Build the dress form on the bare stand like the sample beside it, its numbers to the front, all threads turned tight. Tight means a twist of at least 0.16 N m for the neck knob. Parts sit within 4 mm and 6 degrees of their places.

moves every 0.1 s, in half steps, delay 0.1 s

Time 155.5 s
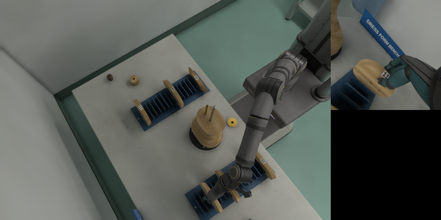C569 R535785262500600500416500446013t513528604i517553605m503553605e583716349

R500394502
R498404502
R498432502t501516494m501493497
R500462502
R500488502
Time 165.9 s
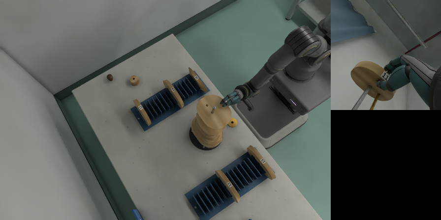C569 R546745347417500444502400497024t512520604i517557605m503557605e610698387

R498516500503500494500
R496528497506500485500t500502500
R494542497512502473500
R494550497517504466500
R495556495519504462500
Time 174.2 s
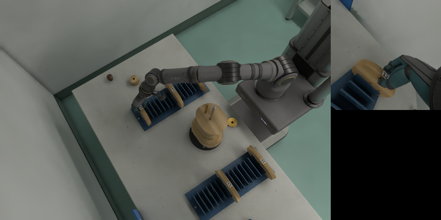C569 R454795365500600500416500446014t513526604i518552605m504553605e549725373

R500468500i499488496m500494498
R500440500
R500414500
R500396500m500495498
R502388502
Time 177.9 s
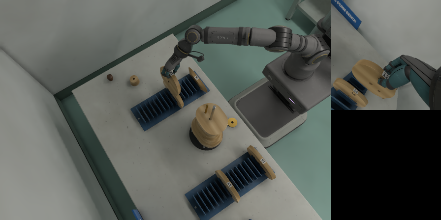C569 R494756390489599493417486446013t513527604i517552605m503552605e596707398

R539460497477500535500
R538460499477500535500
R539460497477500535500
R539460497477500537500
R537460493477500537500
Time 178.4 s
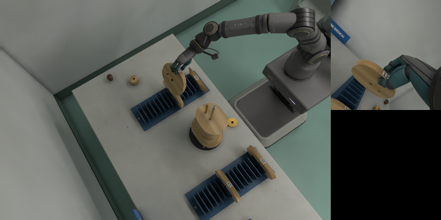C569 R502747389461589475425454452013t512527604i517552605m503552605e611692404

R538460491477500537500
R538458487477500537500
R541458482476500539500
R542458476476500539500
R545458470476500539500
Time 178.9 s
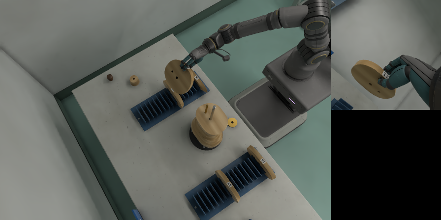C569 R510737386438567460443426464013t512527604i517552605m503552605e620687407

R546458462477498537500
R549456454477498537500
R552456447477500537500
R557456437475500537500
R560458432475500537500
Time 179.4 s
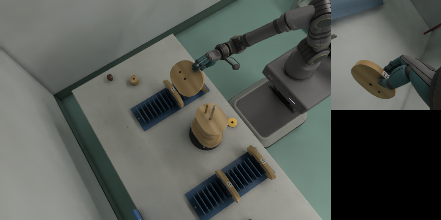C569 R521726376422537450469407480013t512527604i517552605m503553605e626685407

R568464421477500535500
R573474411482500530500
R580490406487500522500
R580504408492498515500
R565518426
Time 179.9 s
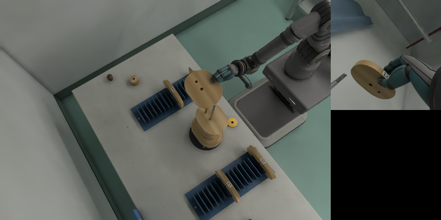C569 R537718358416508447493400496013t512527604i517552605m503553605e629685403

R544526448497498504500
R520522473
hold
hold
hold
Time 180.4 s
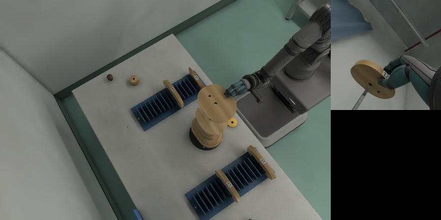C569 R547722347416504446497400498013t512527604i517552605m503553605e628685399

hold
hold
hold
hold
hold
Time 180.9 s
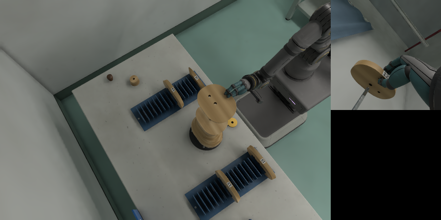C569 R547722347416504446497400498013t512527604i517552605m503553605e628685399

R494508499
R492514499
R492514499502500498500
R496508499503500494500
R500504502
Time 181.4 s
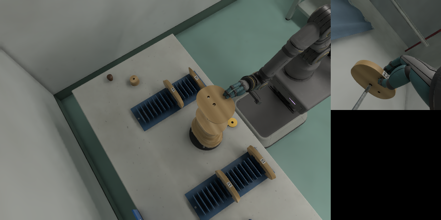C569 R546724347416505446496400497013t512527604i517552605m503553605e626686398

R504504503
R505506505500500502500
R505508505497500504500
R502514502495500509500
R498518502492500513500
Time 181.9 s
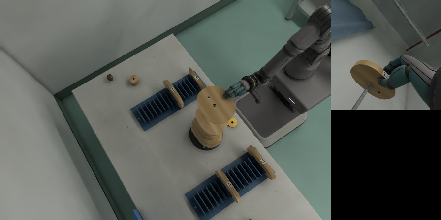C569 R547725347416506446495400497013t512527604i517552605m503553605e626686398

R498516500492500511500
hold
hold
hold
R502514502
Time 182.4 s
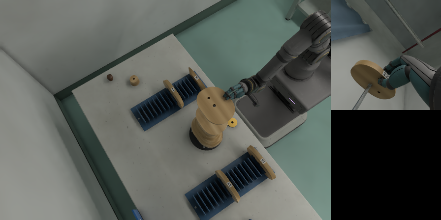C569 R546728347416499446501400501013t512527604i517552605m503553605e621689395

R502532502502498500500
R500552502500498502500
R498558502
R500552502498500502500
R500538500
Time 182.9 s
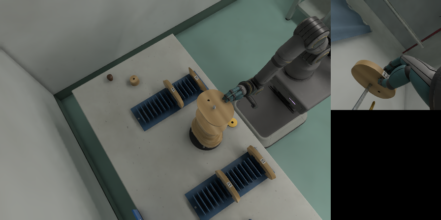C569 R547736347416498445502400501013t512527604i517552605m503553605e615693391

R500524500
R500518500
R500516502
R500516502
R500512502
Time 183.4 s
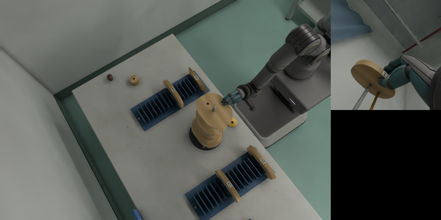C569 R547742347416497445502400501013t512527604i517552605m503553605e610698388

hold
hold
hold
R500500500t501512496i500492497m500496498
R500502500t500504499i500497499m500499499
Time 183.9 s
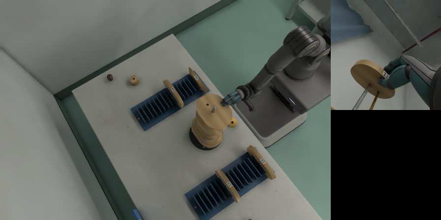C569 R547744347416497445502400501013t512527604i517552605m503553605e609699387

R500504500t500499500i500501500m500501500
R500508502t500499500i500501500m500501500
R498516502507500491500t500499500i500502500m500502500
R498524500513500482500t500498500i500502500m500503500
R498532500518502470500t500497500i500504500m500504500
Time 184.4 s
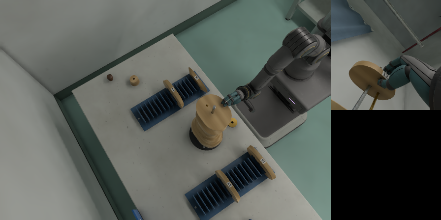C569 R547746347416499445501400500017t512524604i517554605m503554605e608699387

R498536500521502465500t500497500m500502500
R496538499523502463500m500501500
R498536500523500467500
R509528507518500474500
R525516512511500481500
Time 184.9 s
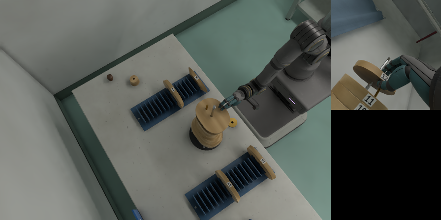C569 R546755347419529448476404484024t512521604i517557605m503557605e614694390

R540512500508500485500
R552514475510500483500
R560524444518500476500
R564532418521502469500
R560536404523500465500t501500500m500501500
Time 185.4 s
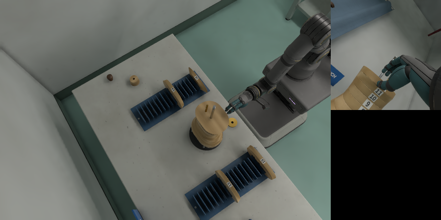C569 R556760344425545452462411475024t512521604i517557605m503557605e622689393

R553536398523500463500
R541532399524500461500
R529530399524500461500
R512526399524500461500
R500522401524500461500i500501500
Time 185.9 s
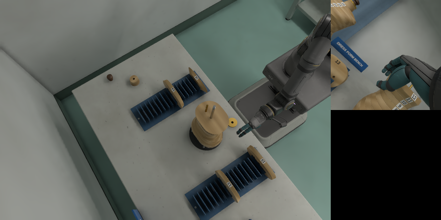C569 R567769322442573464439431461025t513521604i517557605m503558605e629688390

R492518400524500461500
R486518401523500463500
R484518401523498463500
R480520402523498463500
R470526401521498463500
